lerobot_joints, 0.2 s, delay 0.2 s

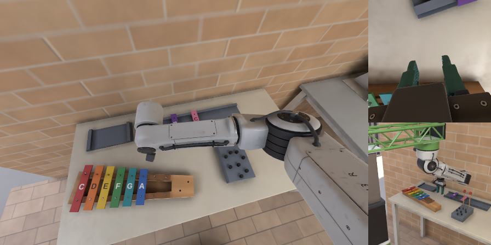R joints 11 62 -103 102 60 -84 86, 718 308 861, -1 0 -100, 17 -99 0, 42. Torso joints 518. Base. Camera 509 198 1423, 51 3 -86, 5 -100 0
{"j1.pos": 10.9, "j2.pos": 62.3, "j3.pos": -103.3, "j4.pos": 101.8, "j5.pos": 60.5, "j6.pos": -83.9, "j7.pos": 85.8, "grip.pos": 45, "t1.pos": 517.9, "forward.pos": 0.0, "left.pos": 0.0, "turn_left.pos": 0.0}

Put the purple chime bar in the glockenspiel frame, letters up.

{"j1.pos": 10.7, "j2.pos": 65.3, "j3.pos": -101.1, "j4.pos": 87.6, "j5.pos": 65.6, "j6.pos": -79.0, "j7.pos": 68.4, "grip.pos": 45, "t1.pos": 516.0, "forward.pos": 0.0, "left.pos": -0.3, "turn_left.pos": 0.0}
